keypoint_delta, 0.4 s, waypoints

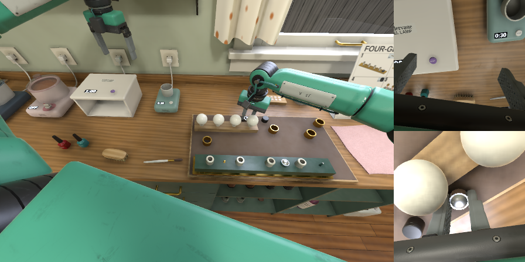R 223 481 445, 1 100 1, -88 0 47, 22. L -281 247 548, 0 100 0, 95 0 -32, 110. Base. Camera 1366, 0 79 61, 100 0 0

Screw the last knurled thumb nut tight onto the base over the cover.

R499454498481501512519501488 L500500500500500500500500500 B500500500
